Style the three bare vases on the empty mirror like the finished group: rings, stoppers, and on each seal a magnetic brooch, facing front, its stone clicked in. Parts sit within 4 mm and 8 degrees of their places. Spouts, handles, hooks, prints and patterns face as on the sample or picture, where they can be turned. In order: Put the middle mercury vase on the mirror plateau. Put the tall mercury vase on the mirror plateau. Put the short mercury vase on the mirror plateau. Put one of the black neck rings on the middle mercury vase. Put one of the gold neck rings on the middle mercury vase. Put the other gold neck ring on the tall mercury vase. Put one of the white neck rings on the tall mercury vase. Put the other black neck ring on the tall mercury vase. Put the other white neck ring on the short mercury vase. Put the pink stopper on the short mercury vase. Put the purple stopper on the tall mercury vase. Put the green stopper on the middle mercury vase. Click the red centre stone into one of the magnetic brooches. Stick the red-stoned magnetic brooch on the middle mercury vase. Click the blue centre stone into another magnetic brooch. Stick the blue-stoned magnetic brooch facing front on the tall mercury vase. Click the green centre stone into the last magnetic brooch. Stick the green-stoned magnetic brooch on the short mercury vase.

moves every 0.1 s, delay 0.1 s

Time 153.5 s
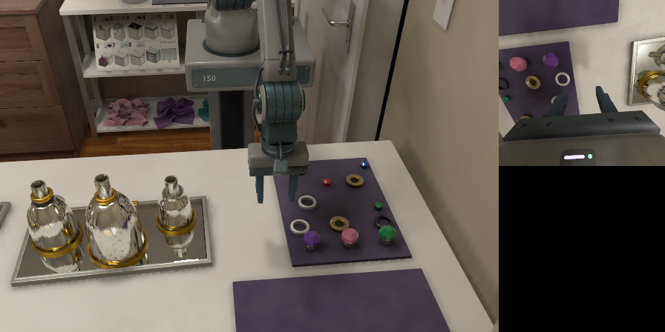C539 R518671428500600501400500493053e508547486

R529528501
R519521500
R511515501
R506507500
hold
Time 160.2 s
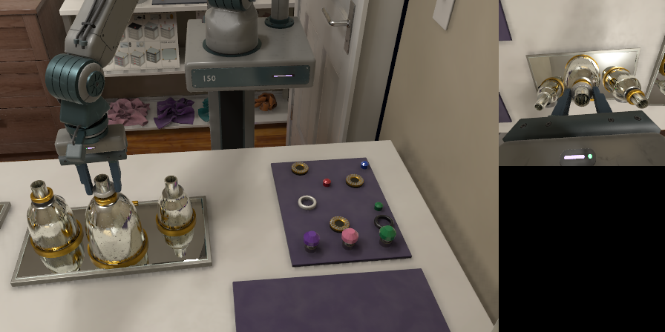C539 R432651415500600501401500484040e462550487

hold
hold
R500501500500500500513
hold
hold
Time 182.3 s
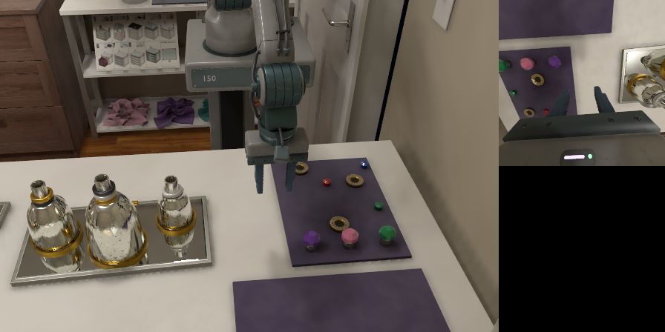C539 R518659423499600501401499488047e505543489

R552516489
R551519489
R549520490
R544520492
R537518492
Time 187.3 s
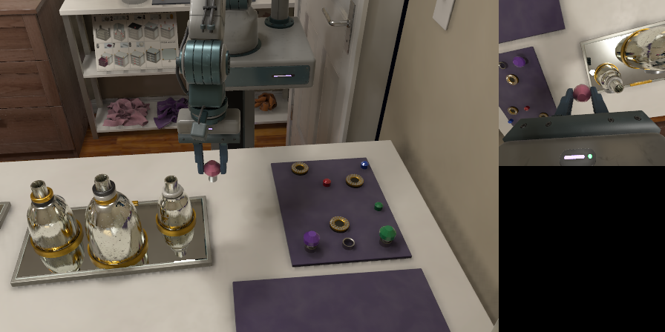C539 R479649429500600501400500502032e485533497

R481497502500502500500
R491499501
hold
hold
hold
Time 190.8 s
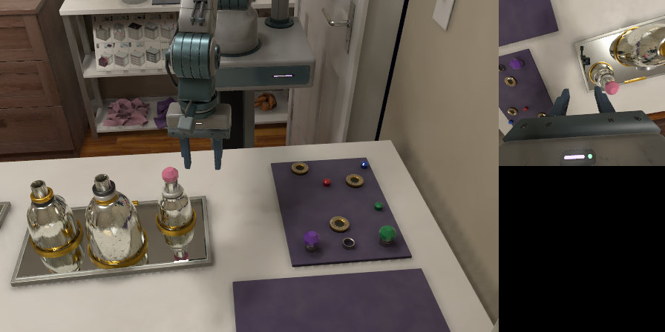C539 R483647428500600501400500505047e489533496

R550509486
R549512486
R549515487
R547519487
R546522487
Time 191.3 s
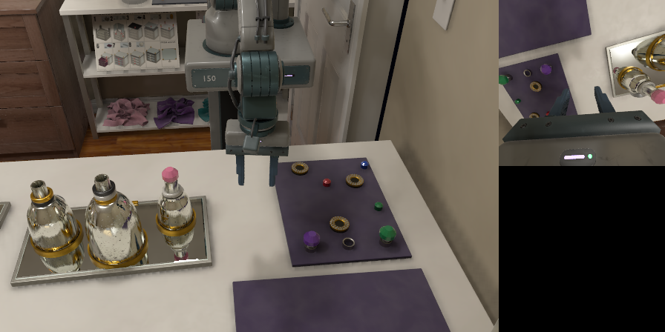C539 R509653421500600501400500505047e502542489

R543526488
R540529489
R533530490
R525528492
R515522496
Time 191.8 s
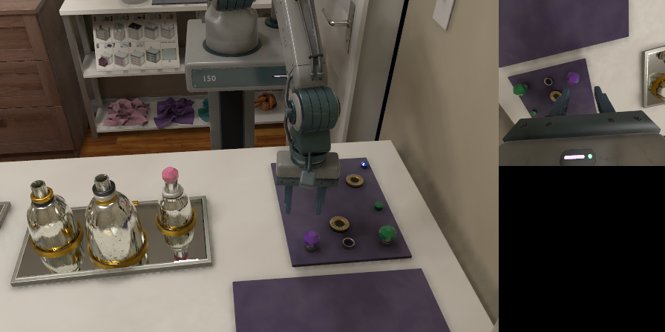C539 R529668415499600501400499505047e513556482

R508516499
R502508499
hold
R500500500500499500500
hold
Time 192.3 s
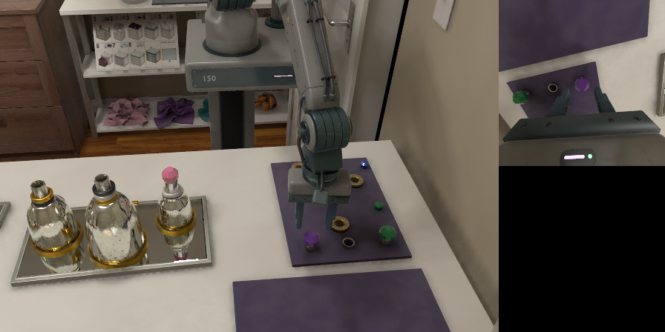C539 R532673414500600500400500505047e514559480

hold
hold
R499507500
R499514500
R500521500
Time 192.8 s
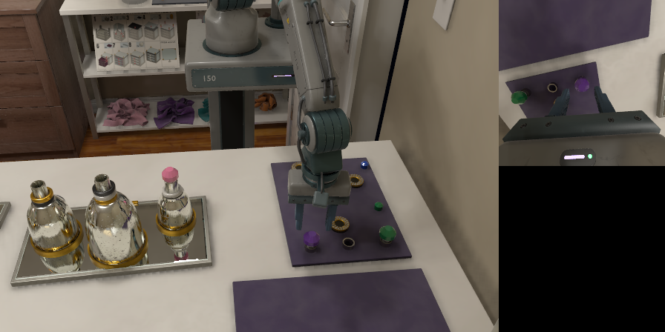C539 R532676414500600501400500504047e514561480

R501521501
R500519501
R500513500
hold
hold
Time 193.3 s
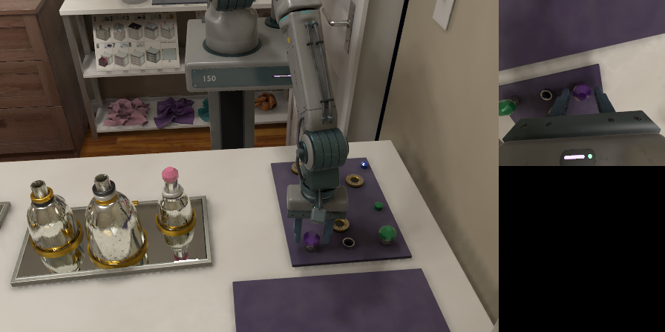C539 R532684415500600501400500504047e515566477

hold
R500500500500500499460
R500500500500500499460
R499500500500500500464
R500500500
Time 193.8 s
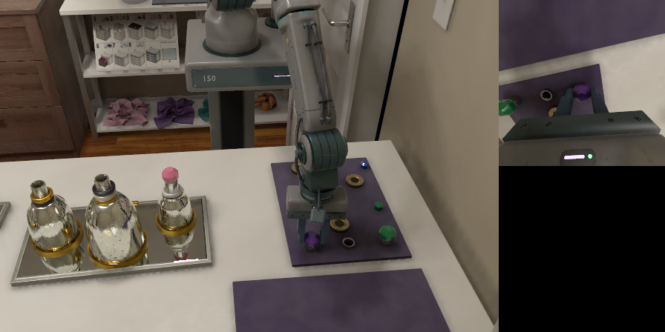C539 R532684414500600501400500504032e515566477

hold
hold
hold
R500491500
R497481500
R485471499
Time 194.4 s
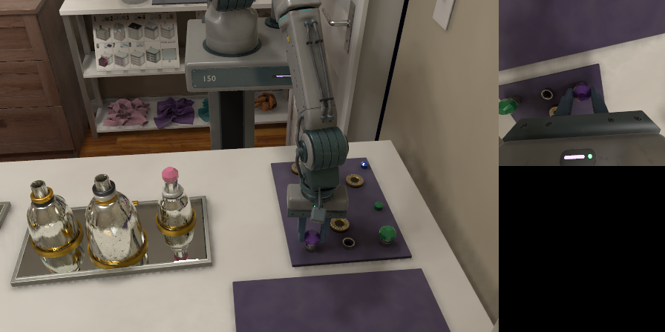C539 R532681414500600500400500504032e514563478

R471468499
R461468498
R457470498
R455471498500499500500
R454472498
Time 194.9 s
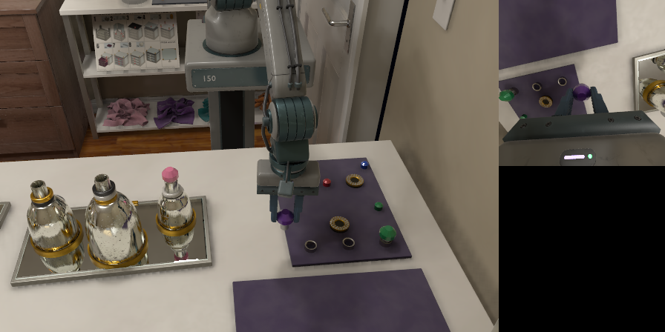C539 R513665413500600500400500503032e503551482

R453473498
R453474498
R453475498
R452475498
R452475499
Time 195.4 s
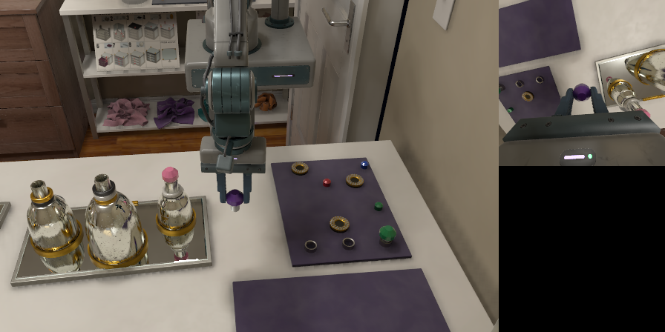C539 R488651412500600500400500503032e489544486

R452475499500499500500
R452476498
R452476498
R452477498
R453477498
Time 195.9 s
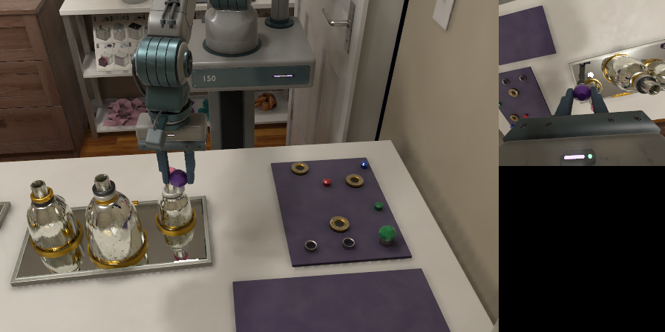C539 R464639412501600500400501502032e477541490

R457480498
R464484499
R474488499
R483492500
R492496500
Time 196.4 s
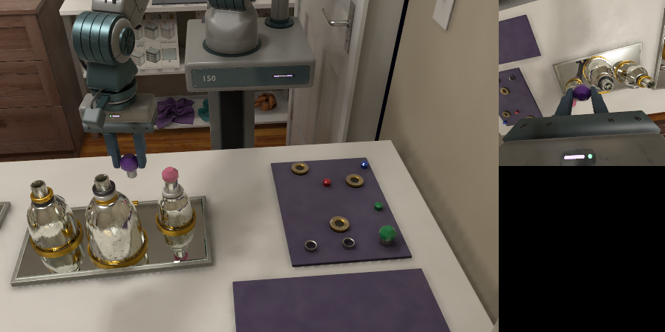C539 R447631411501600500400501502032e470542491

R497499500
hold
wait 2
R493500502
R485500505
R475501508
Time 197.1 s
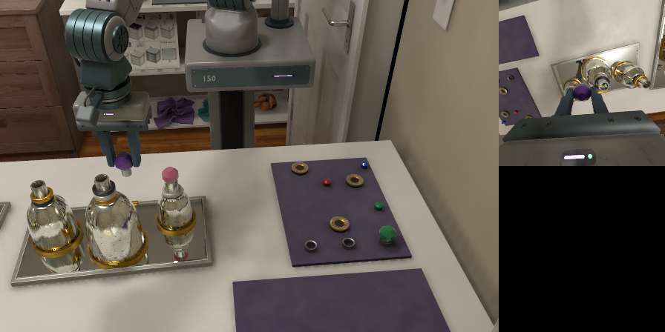C539 R444631411500600500400500502032e468542491

R470502510
R474508508
R482513506
R491518503
R497518501500500501500
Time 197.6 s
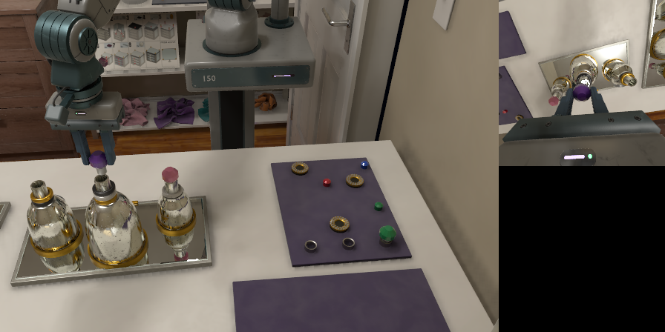C539 R433635415501600500400501502032e463544491

R500517501
R500513500
R500507500
hold
hold
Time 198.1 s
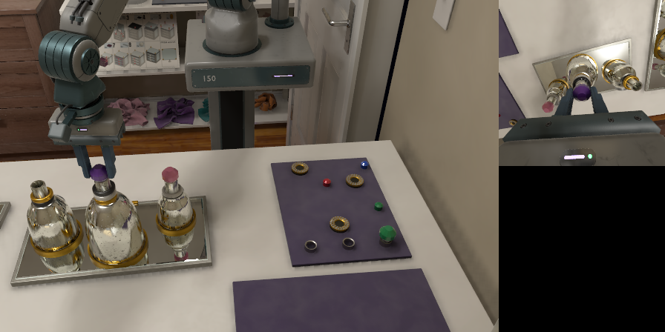C539 R432641415500600500400500502032e462546490

R500501500500500500515
hold
hold
hold
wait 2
R500490500
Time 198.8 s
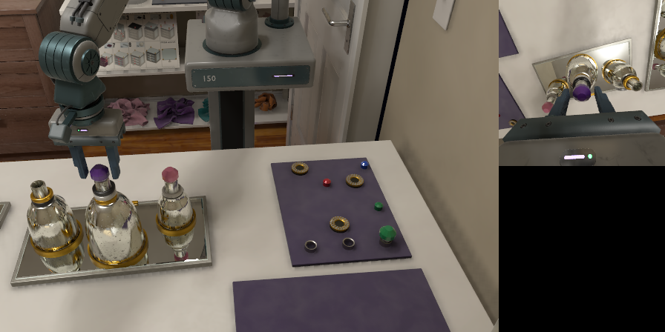C539 R432641415500600501400500502047e462546490

R502480500
R514473501
R530476502
R544488501
R552501502
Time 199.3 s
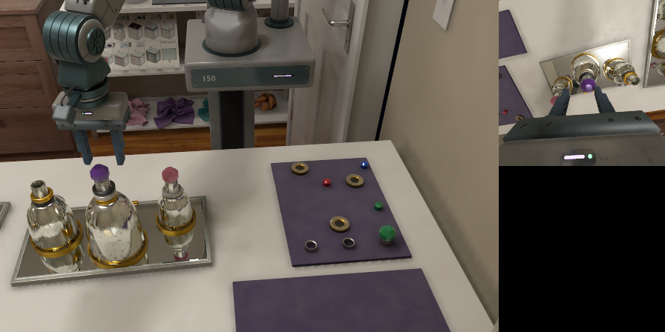C539 R440631416500600500400500502047e469539494

R554510502
R554512502
R554514501
R554515501
R554516502
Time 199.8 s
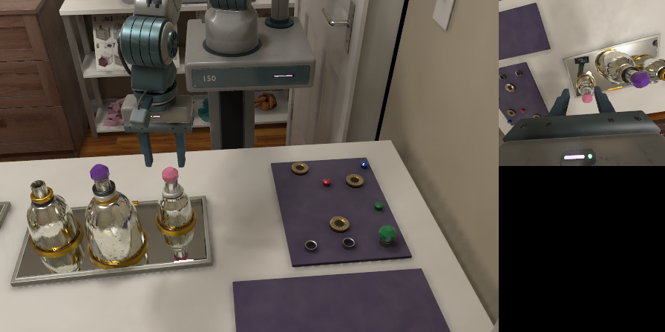C539 R468637416500600500400500502047e481536493

R553517502
R553518501
R552518501
R552519502
R552518502
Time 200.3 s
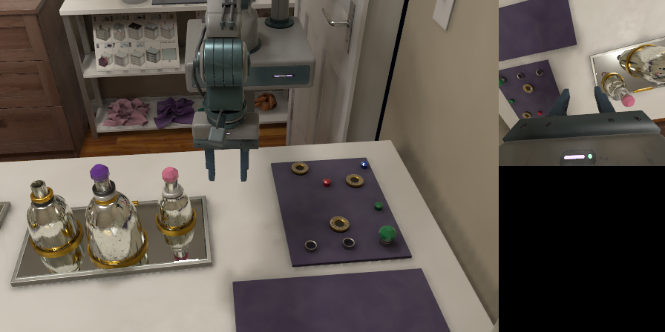C539 R496646417500600501400500502047e494539491

R553518501
R553519501
R552519501
R552519501
R552519501
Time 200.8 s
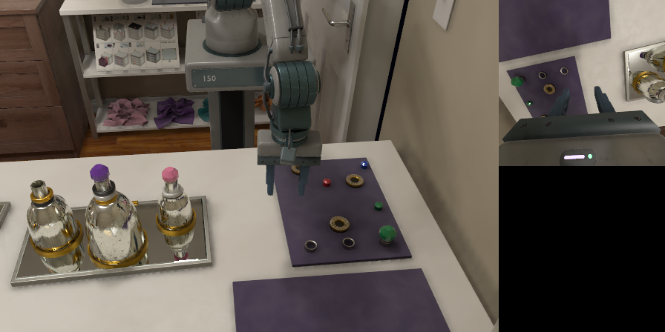C539 R523656418500600501400500502047e508546487

R552519501
R552519501
R552519500
R552519500
R551518500
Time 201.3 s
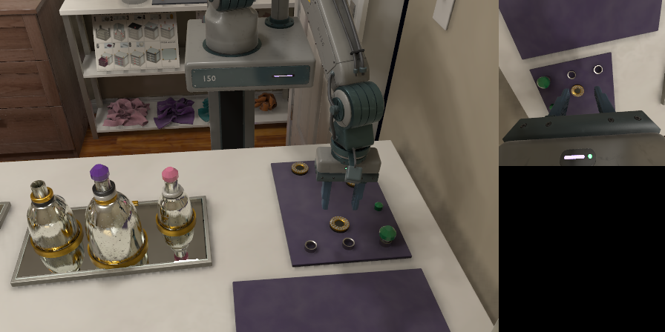C539 R550666418499600501400499502047e524558485

R546516501
R540514500
R529510500
R519506500
R509502500
